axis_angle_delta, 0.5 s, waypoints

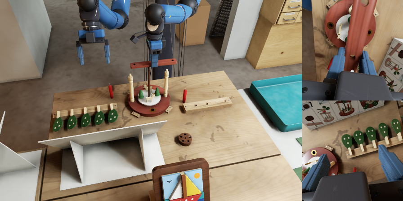R 607 -379 1178, 43 0 -90, 0 -100 0, 94. L 551 -135 1119, 0 -2 -100, 99 12 -1, 30. Base. Camera 1410 -214 1735, -71 6 -71, 8 100 0

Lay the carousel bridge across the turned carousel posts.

right position: 0.0 0.0 0.0
left position: -1.1 -2.2 -0.3; rotation: 0.94 -0.23 0.26 0.9; gripper: 0.1
base: 0.0 0.0 0.0
